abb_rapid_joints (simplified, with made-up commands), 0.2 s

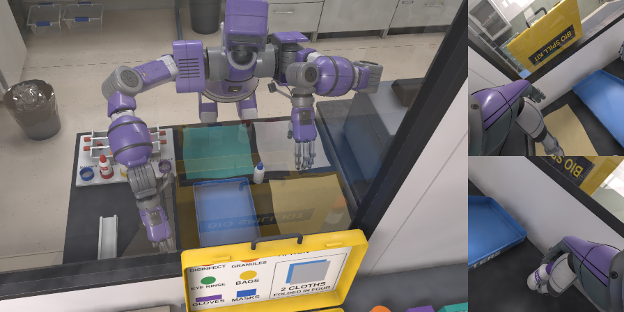R joints -20 136 33 76 124 -27 -2, 684 -314 57, 3 0 -100, 97 26 3, 28, tips 15 23 125, 24 66 126, 6 66 126, -10 42 56. L joints 149 36 -77 105 79 -97 67, 546 88 262, 0 0 -100, -100 0 0, 96, tips 15 12 123, 21 -106 124, 4 -106 125, -13 -107 122. Torso joints 239. Base. Camera 1295 -255 1169, -63 14 -76, 16 99 5
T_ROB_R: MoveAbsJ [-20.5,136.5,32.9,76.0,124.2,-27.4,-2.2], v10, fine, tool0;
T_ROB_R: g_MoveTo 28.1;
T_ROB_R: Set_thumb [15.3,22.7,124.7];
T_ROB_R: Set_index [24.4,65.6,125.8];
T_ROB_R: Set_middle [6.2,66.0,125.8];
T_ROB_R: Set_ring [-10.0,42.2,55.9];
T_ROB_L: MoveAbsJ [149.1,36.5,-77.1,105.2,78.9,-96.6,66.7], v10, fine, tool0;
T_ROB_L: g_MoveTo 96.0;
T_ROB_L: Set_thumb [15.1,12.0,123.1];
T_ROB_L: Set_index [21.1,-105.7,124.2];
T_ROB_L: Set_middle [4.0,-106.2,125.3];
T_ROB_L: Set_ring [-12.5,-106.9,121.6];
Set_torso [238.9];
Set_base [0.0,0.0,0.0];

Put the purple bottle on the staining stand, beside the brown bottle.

T_ROB_R: MoveAbsJ [-19.2,136.3,33.2,76.0,124.3,-28.9,-2.2], v80, fine, tool0;
T_ROB_R: g_MoveTo 13.3;
T_ROB_R: Set_thumb [16.1,36.0,122.0];
T_ROB_R: Set_index [23.1,58.0,123.9];
T_ROB_R: Set_middle [6.1,59.3,123.6];
T_ROB_R: Set_ring [-10.0,42.3,55.9];
